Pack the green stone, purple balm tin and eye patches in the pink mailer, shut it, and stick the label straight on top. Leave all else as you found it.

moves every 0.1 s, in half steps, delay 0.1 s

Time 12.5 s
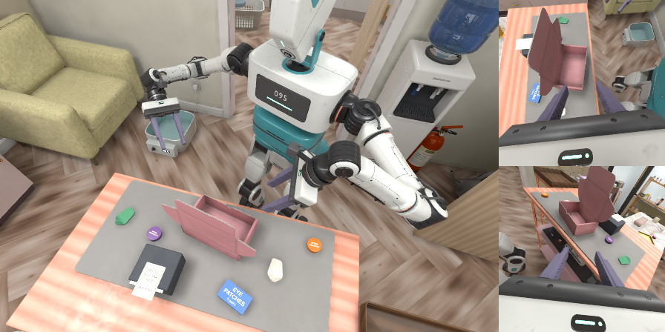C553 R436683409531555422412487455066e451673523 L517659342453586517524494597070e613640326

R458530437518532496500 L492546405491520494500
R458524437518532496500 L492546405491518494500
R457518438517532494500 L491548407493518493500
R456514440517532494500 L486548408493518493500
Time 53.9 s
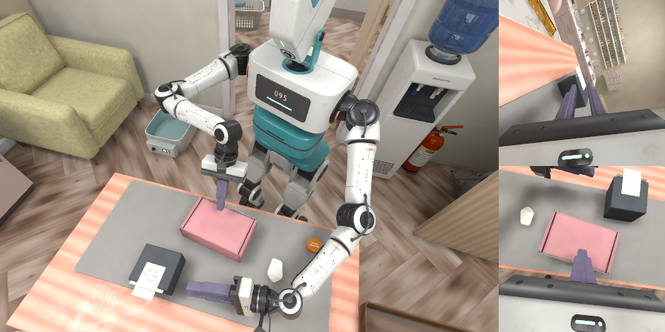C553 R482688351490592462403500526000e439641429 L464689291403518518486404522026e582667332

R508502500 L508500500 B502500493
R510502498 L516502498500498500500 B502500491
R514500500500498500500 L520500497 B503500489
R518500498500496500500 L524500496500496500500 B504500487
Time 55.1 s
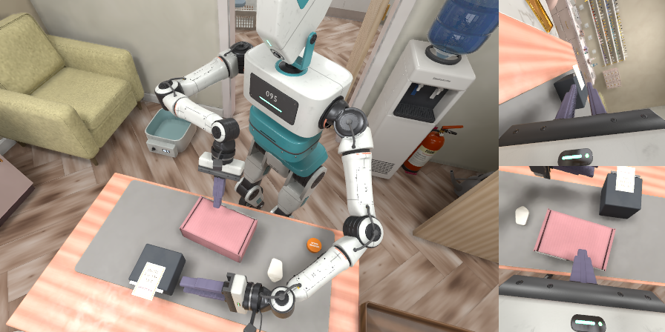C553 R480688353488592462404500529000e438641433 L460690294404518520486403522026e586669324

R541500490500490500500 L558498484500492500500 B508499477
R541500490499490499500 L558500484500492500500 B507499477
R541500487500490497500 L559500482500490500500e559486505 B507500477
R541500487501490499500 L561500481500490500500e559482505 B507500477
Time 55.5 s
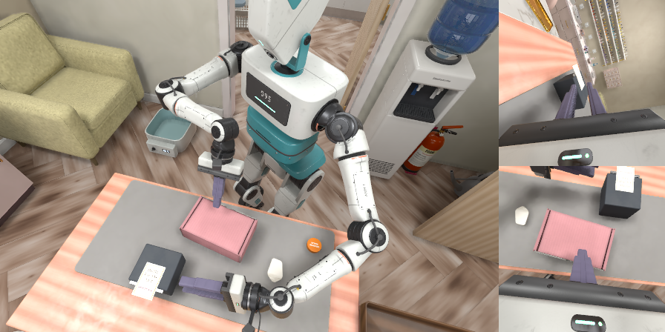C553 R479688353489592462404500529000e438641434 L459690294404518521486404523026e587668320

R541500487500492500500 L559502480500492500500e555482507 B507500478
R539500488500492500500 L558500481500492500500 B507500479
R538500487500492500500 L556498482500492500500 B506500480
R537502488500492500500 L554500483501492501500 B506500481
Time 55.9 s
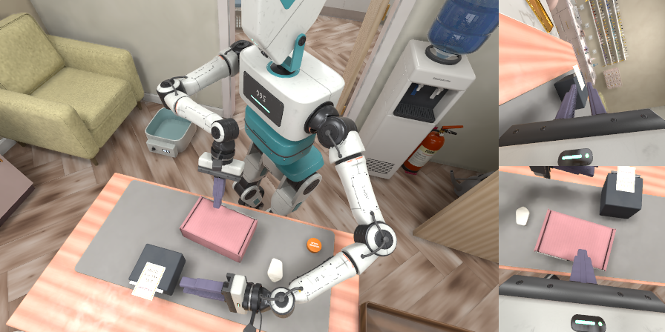C553 R480688352489592463404500529000e440640434 L460689293404519520486404523026e589664316

R532500490500492500500 L549500484501492501500 B505500483
R530500490500492500500 L545500485500494500500 B505500485
R530500490500492500500 L542500485500494500500 B504500487
R525500491500494500500 L538500487500494500500 B504500488
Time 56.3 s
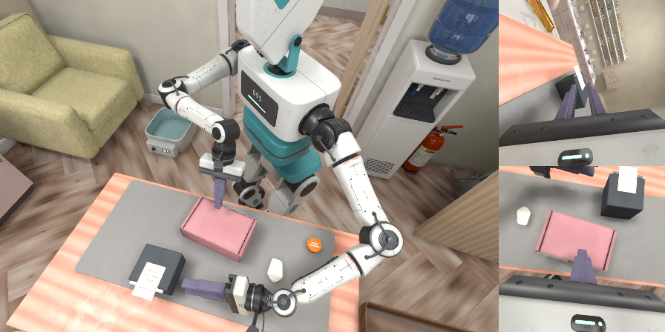C553 R481688352489592463404500528000e441640434 L461689293404518519486403522026e591660314

R523500491500494500500 L532500490500494500500 B503500490
R518500493 L525500491 B502500493
R514500494500496500500 L523500491500498500500 B501500495
R511498494 L520500491499496501500
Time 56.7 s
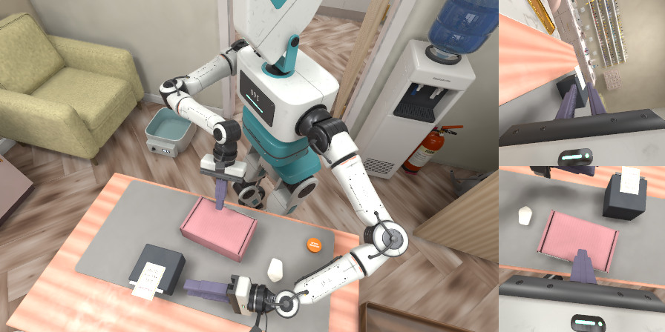C553 R482688351490592463404500527000e442640433 L463689292403518518486403522026e592656313

R507500496499498499500 L513500496
R504500496497498500500 L508500497500498500500
R503500497 L506500497
hold
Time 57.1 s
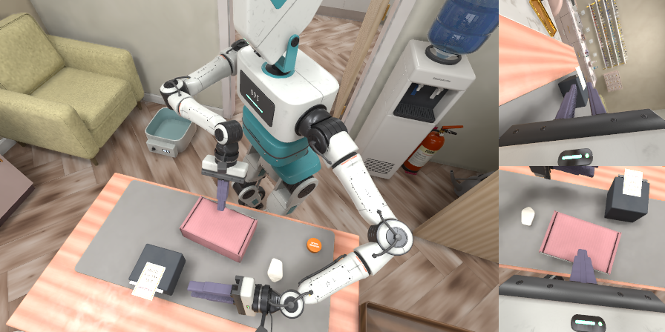C553 R483688350490592462403500525000e443640433 L465689291403518516486404522026e594654313

R501500499 L503500497
hold
hold
hold
R497496500500488500500 L484502493500506500500
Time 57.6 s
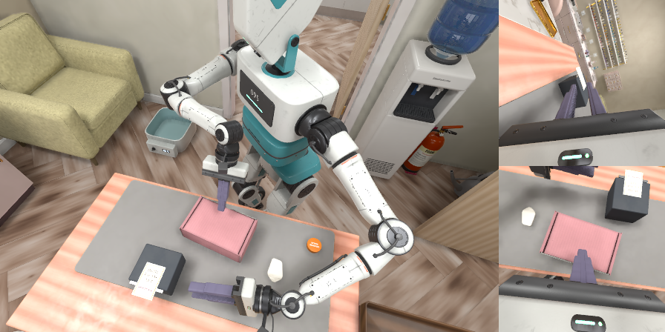C553 R483688350490592462403500525000e443640433 L466689290403518516486404522026e594653313

R493494499501478501500 L466506486500512500500
R487492499503472500500 L447510476500520500500e415566492
R490492499503468500500 L435516472500524500500e381576495
R490492499503468500500 L429518478500524500500e363552494
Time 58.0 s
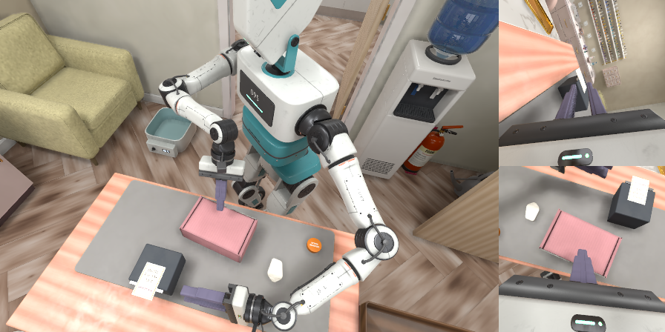C553 R482687350495592462401500511000e441639435 L459690287405518525488404524026e584662312

R490492499503468500500 L432514484500524500500
R489490500500468500500 L446510492499518499500
R489492500501466501500 L460506498499512499500
R490492502503466500500 L480502497
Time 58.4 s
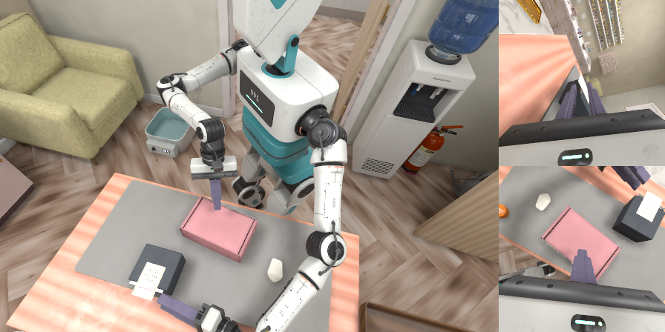C553 R480685350504593463401499487000e439639437 L445694284411518542493403525026e554668311

R492490500503466500500
R490490502503466500500 L500500497500500500500
R490490502503466500500
R489492500501470501500
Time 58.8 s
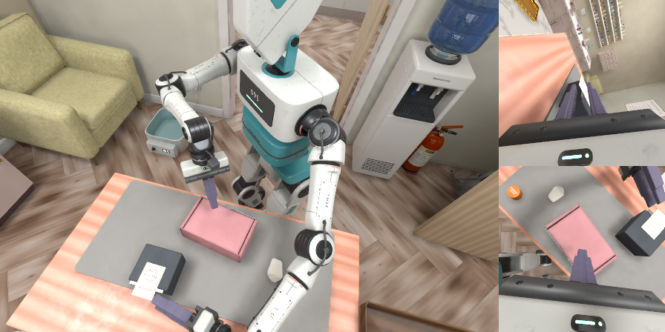C553 R478683350514594467408500461000e438638438 L442694284412518544493404525026e548667312

R492494500501476501500
R496498501501486501500
hold
hold
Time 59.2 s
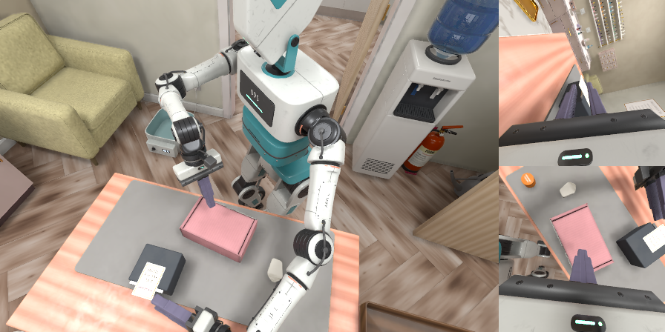C553 R476681350519594471416500445000e438637438 L442694284412518545493404525026e547667312

R500500500 L487506507
L475510514
L468510516
L469506514
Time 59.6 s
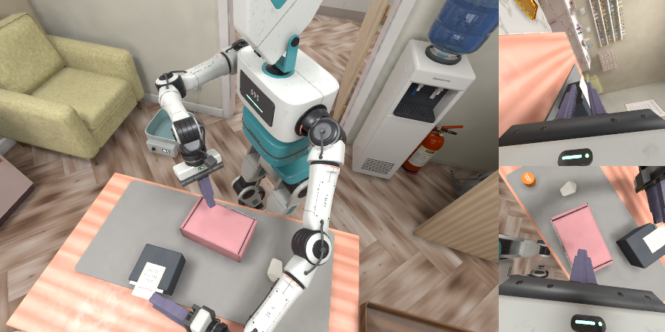C553 R476682350518594471416500445000e438637438 L440695286412518545493403525026e545667312

L472506514
L475504512500500500474
L485496507
L496488501
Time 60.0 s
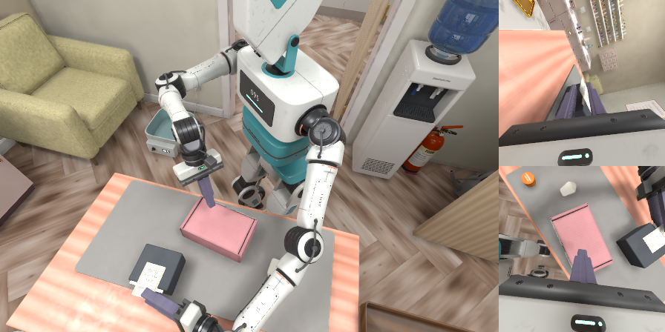C553 R476682350518594471416500445000e438637438 L433697289412518545493403525026e541668314

L501486499
L500488500
hold
hold
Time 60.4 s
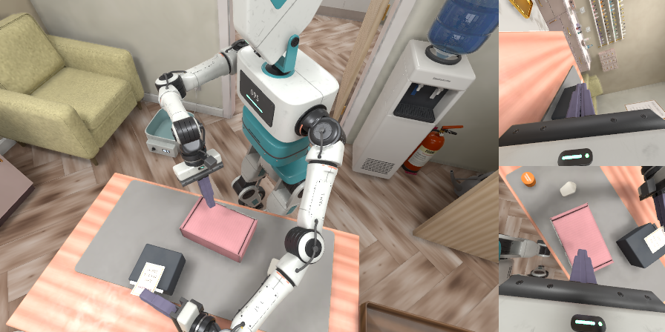C553 R476682350518594471416500445000e438637438 L433694289412518545493404525000e542667313

hold
L501488499
L501474501
L503462503499502501500
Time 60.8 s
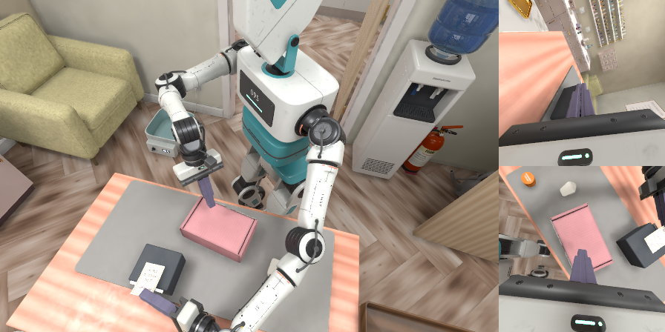C553 R476682350518594471416500445000e438637438 L433693289412518545493403525000e542667313

L506456506499506504500
L513452513497508506500
L524456524496508507500
L543472539496508507500
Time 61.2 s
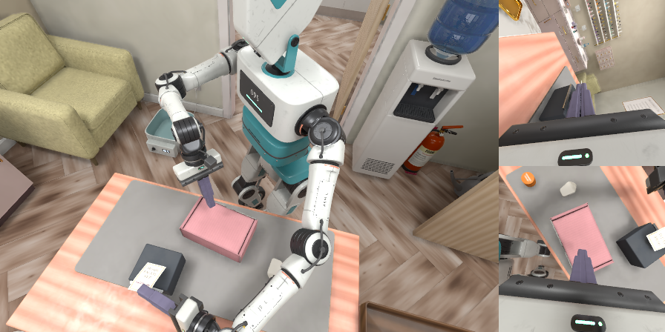C553 R476682350518594471416500445000e438637438 L434684291414517547496404527000e546665311

L556490555499506507500
L563500564500506506500
L564500566497508506500
L566500564497508506500
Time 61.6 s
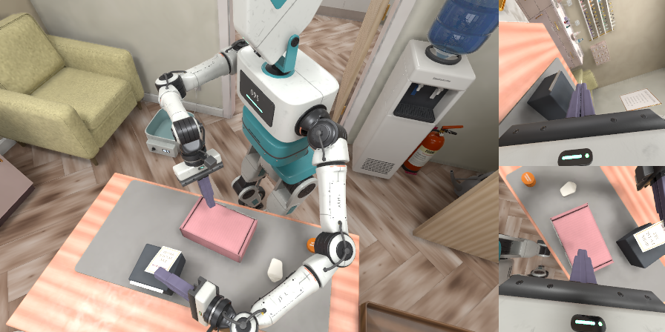C553 R476682350518594471416500445000e438637438 L445680301415514551502404529000e564667310

L566502564499508504500
L564502566499508504500
L564502566497506506500
L563504562499506507500
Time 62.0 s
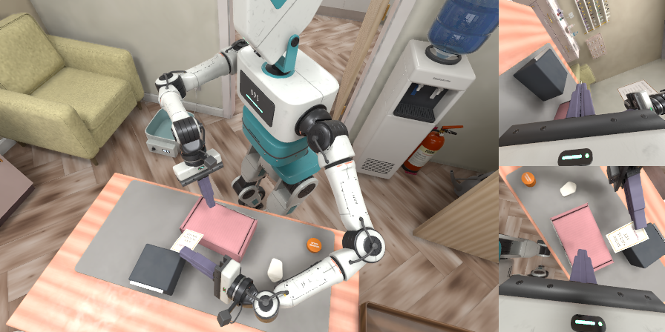C553 R476682350518594471416500445000e438637438 L460681316417512555506405531000e582663312

L560510559499506504500
L556516555500506503500
L550518549500506503500
L539516538
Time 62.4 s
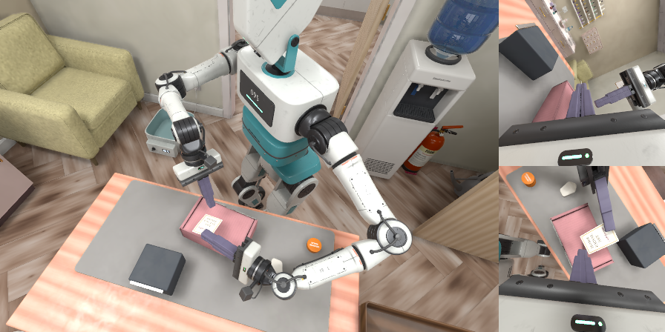C553 R476682350518594471416500445000e438637438 L473682329419510557511406532000e596655315

L526512525
L513506513500502500500
hold
L500500500500502500500
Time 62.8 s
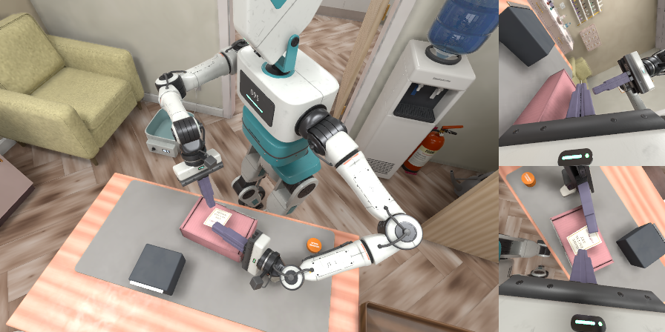C553 R476682350518594471416500445000e438637438 L479685334419510558512406532000e600652316

hold
hold
R510512493 L500512497500504500500
R520528483497500500500 L499522496500506500500
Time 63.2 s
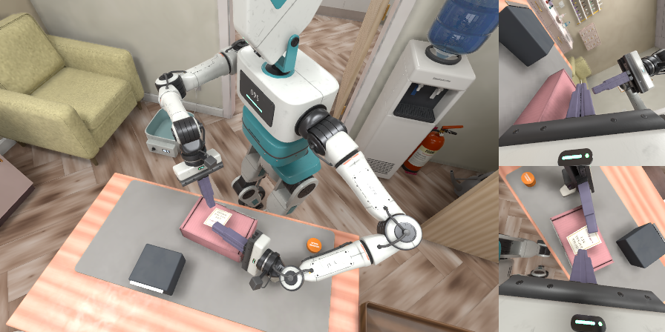C553 R476682350518594471416500445000e438637438 L479685334420510559512406532000e600652316

R529540473496500501500 L499526496500504500500
R532542473496500501500 L499526499
R528540477496500501500 L499524499
R520534483 L497522497
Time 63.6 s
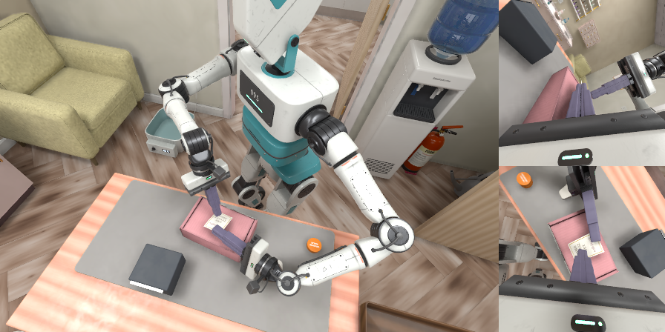C553 R481689345518594469416498445000e442641434 L479690334422509561513406532000e598657317

R513528490 L499514499
R506522494
R501520499499500501500
R500516500
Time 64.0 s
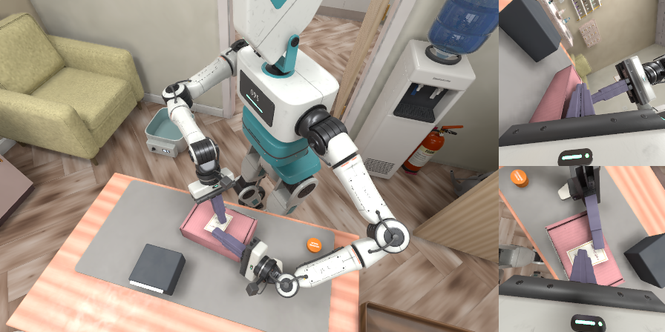C553 R484696343517593468416497445000e444644432 L478693333422509561513406532000e597660317

R500512500
L500500500500502500510
L500498500500502500508
R501510501501500499500
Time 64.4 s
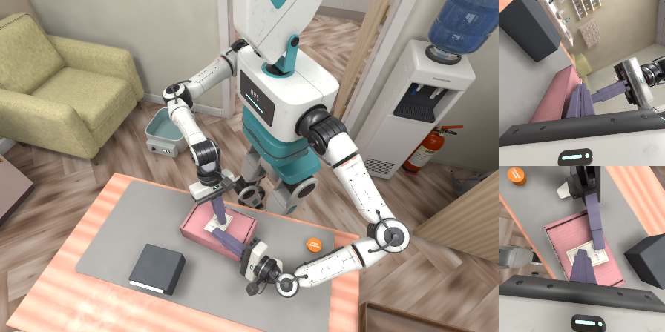C553 R484697342516593467416495445000e444645433 L478693333422510561513406532000e597660317

hold
hold
hold
L500500500501500501497
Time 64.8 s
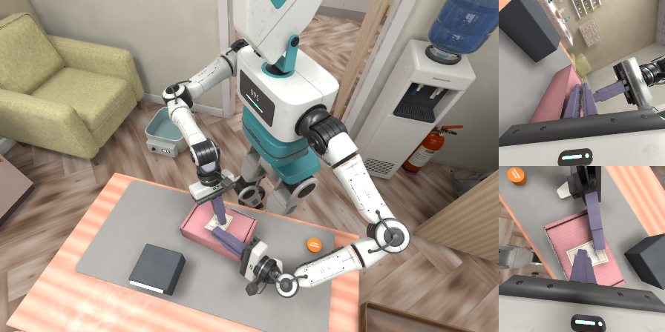C553 R484697342517593467416496446000e444645433 L478693334422510562513406532007e597660317

hold
R500510500 L501500501501500499508
hold
hold
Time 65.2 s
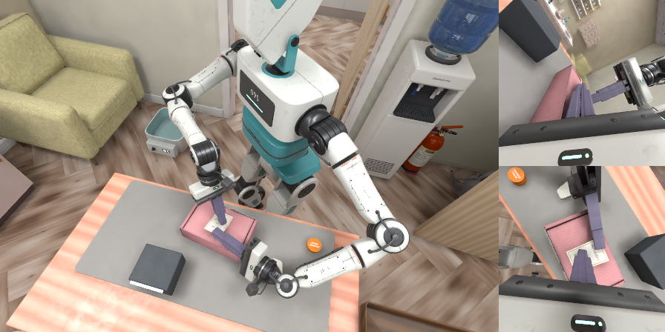C553 R484697342517593467416496445000e444645433 L478693333422510561513406532000e597660317

hold
hold
hold
L499500499
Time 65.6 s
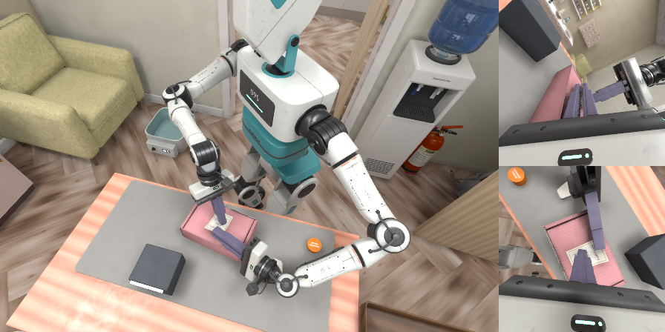C553 R484697342517593467416496445000e444645433 L478693334422510561513406532007e597660317

L494496486
R500506500 L490490470500500500534
R500500503 L493484456
R500492503501500499540 L505482455
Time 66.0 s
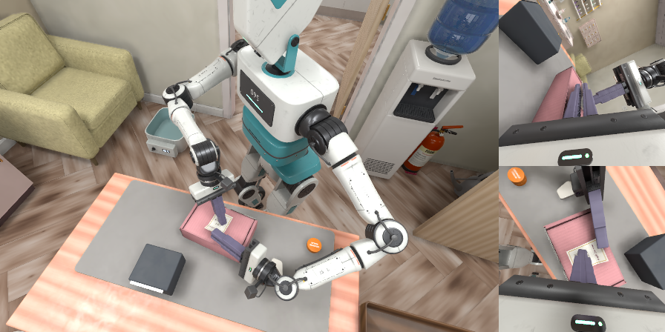C553 R484697342517593467416496445000e444645433 L477692331422510562513406532006e595660317

R499484499500500500540 L531474452
R497482492500500500540 L555466450
R496488487500500500540 L566464447
R494496486500500500540 L566462447e524442498
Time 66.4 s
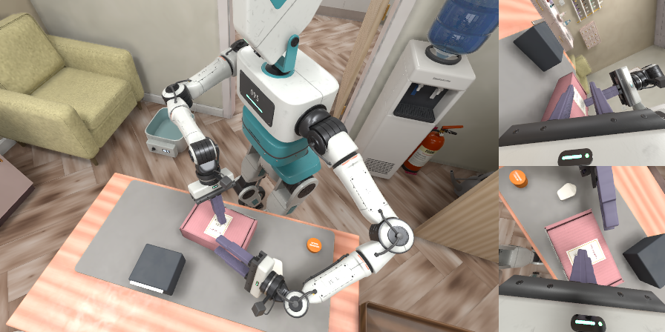C553 R484695342517593468416496446000e444643432 L484686320422510561513406532040e597654315

R494502489500500500539 L560464453e520476505
R496506493 L555468458e520496511
R499510496 L544478470
R500514497 L527486481
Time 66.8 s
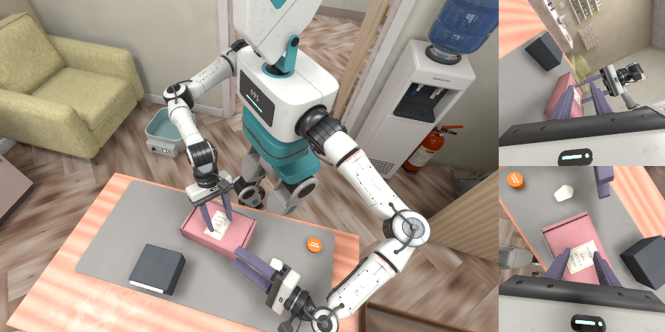C553 R483695339517593468416496445058e445643431 L497679309422510561513406532040e602646316

R500516500 L511494491
R499516501
L501500501
L500500500
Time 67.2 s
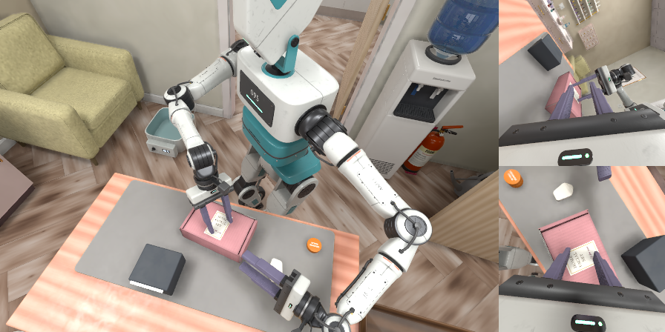C553 R483697339517593467416496445058e445644431 L500677307422510561513406532040e603647317

hold
hold
hold
R499492501
R497474506
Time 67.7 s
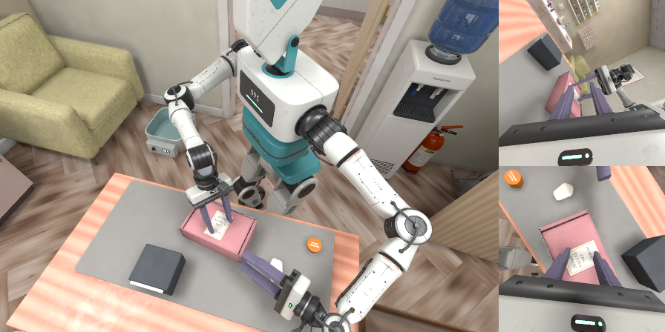C553 R483697339518593467416497445058e445644431 L500677307422510562513406532040e603647317

R489456520
R479448538
R469440554
R467436563
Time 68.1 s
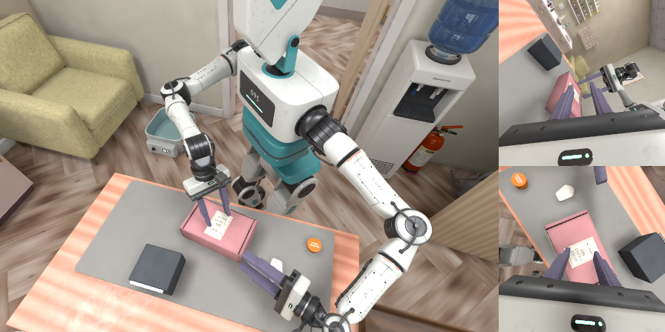C553 R480689344517593467416496445058e442641434 L500677307422510562513406532040e603647317

R468438561
R471446555
R478460540
R486474526
